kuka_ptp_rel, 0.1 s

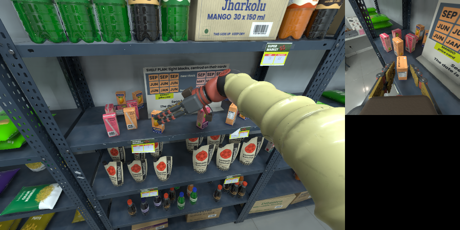R joints 10 -15 16 94 54 70 -83, 547 128 91, 42 70 -58, 86 -51 1, 48. Torso joints 33. Base. Head -10 32. Camera 63 176 396, 83 -15 -53, -17 -98 0

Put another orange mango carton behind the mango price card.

PTP_REL {A1 1.26, A2 -0.29, A3 -0.21, A4 -0.05, A5 0.18, A6 0.95, A7 0.01}
